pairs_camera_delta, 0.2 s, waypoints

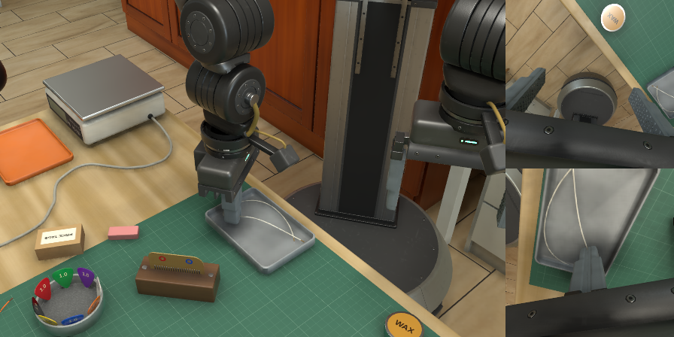R -29 64 811, 2 78 63, -32 60 -73, 0. L 220 42 641, 1 78 63, -97 -15 21, 110. Camera 577, -1 -78 -63

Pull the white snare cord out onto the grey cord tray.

R: position x=+3 y=+2 z=-4 rotation rx=-0.1 ry=-5.5 rz=-4.4 | L: position x=+0 y=+0 z=+0
